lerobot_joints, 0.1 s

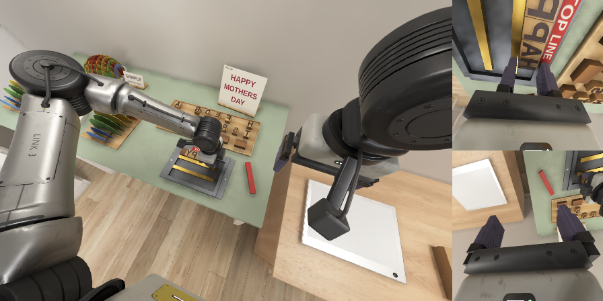R joints 117 31 -85 120 120 -94 91, 360 -80 319, 0 0 -100, 0 100 0, 94. L joints 103 38 -121 120 88 -65 -9, 428 157 41, 0 0 -100, 100 2 0, 36. Torso joints 296. Camera 220 23 567, 44 17 -88, 36 -93 0
{"right_j1.pos": 117.2, "right_j2.pos": 31.4, "right_j3.pos": -85.0, "right_j4.pos": 120.0, "right_j5.pos": 119.8, "right_j6.pos": -94.5, "right_j7.pos": 90.8, "right_grip.pos": 100, "left_j1.pos": 103.3, "left_j2.pos": 38.0, "left_j3.pos": -120.7, "left_j4.pos": 120.5, "left_j5.pos": 87.9, "left_j6.pos": -65.3, "left_j7.pos": -8.9, "left_grip.pos": 39, "t1.pos": 296.5}

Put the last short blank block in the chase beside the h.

{"right_j1.pos": 117.2, "right_j2.pos": 31.4, "right_j3.pos": -85.0, "right_j4.pos": 119.9, "right_j5.pos": 119.8, "right_j6.pos": -94.5, "right_j7.pos": 90.7, "right_grip.pos": 100, "left_j1.pos": 105.4, "left_j2.pos": 39.2, "left_j3.pos": -119.2, "left_j4.pos": 118.1, "left_j5.pos": 91.9, "left_j6.pos": -67.6, "left_j7.pos": -13.5, "left_grip.pos": 39, "t1.pos": 296.5}
